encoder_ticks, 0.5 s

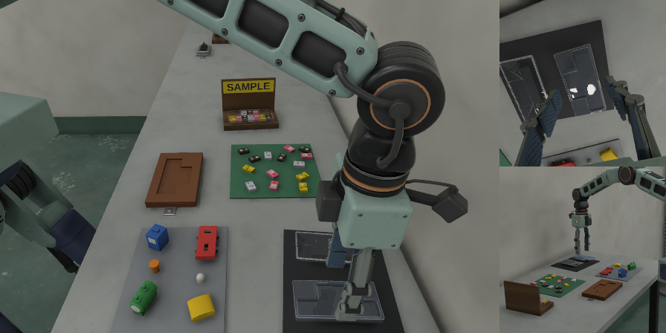R joints 0 63 -1 50 1 67 -16, 699 2 870, -1 0 -100, 27 -96 0, 70. Torso joints 350. Camera 661 -300 1272, -24 76 -60, 95 30 0
2043,2764,2041,2621,2055,2811,1870,70,350

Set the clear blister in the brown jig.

2042,2760,2042,2641,2053,2786,1865,70,350
